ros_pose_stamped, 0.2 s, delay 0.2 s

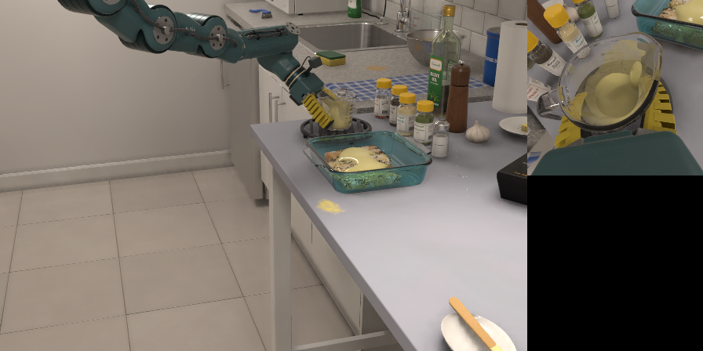R 567 226 40, 55 -55 -62, -70 -71 0, 77. Base. Camera -26 -1342 592, 23 89 -39, 97 -25 -2
pose: {position: {x: 0.5666, y: 0.2257, z: 0.0399}, orientation: {x: 0.833, y: -0.344, z: 0.401, w: 0.164}}
gripper: {position: 0.0766}
base: {forward: 0.0000, left: 0.0000, turn_left: 0.000}

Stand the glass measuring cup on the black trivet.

pose: {position: {x: 0.5656, y: 0.2260, z: 0.0398}, orientation: {x: 0.834, y: -0.339, z: 0.401, w: 0.166}}
gripper: {position: 0.0920}
